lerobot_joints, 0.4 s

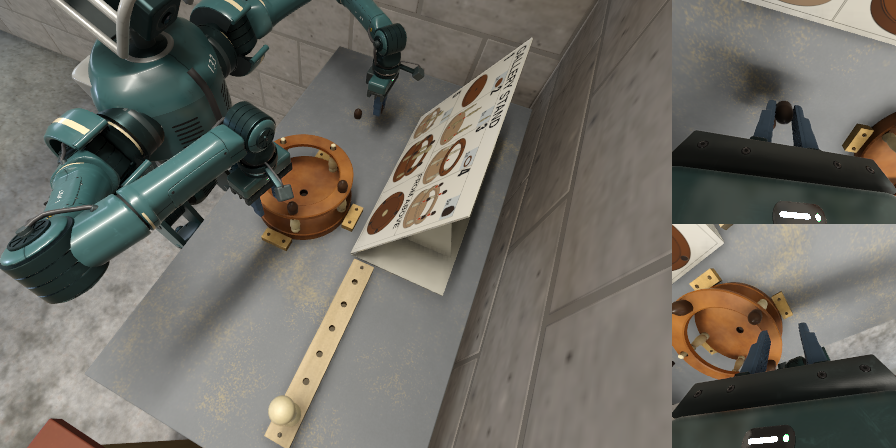R joints 124 39 -100 118 -61 89 -89, 350 -120 198, -1 0 -100, -25 -97 0, 40. L joints 110 73 -110 111 -85 87 -144, 408 358 76, 0 0 -100, -1 -100 0, 23. Torso joints 420. Base. Camera 637 -426 820, -20 45 -87, 90 44 2
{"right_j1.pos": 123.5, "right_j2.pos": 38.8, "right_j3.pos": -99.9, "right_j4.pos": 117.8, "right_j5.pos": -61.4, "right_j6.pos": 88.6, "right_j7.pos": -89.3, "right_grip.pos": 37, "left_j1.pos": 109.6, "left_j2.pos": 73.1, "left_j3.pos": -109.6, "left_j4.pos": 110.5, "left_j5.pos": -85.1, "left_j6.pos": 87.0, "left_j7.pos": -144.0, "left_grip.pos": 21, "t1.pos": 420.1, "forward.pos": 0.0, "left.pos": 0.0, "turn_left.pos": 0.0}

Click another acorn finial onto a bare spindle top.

{"right_j1.pos": 123.6, "right_j2.pos": 38.8, "right_j3.pos": -99.9, "right_j4.pos": 117.8, "right_j5.pos": -61.4, "right_j6.pos": 88.6, "right_j7.pos": -89.3, "right_grip.pos": 37, "left_j1.pos": 113.5, "left_j2.pos": 65.2, "left_j3.pos": -103.1, "left_j4.pos": 114.8, "left_j5.pos": -77.5, "left_j6.pos": 93.4, "left_j7.pos": -131.4, "left_grip.pos": 0, "t1.pos": 419.9, "forward.pos": 0.0, "left.pos": 0.0, "turn_left.pos": 0.0}
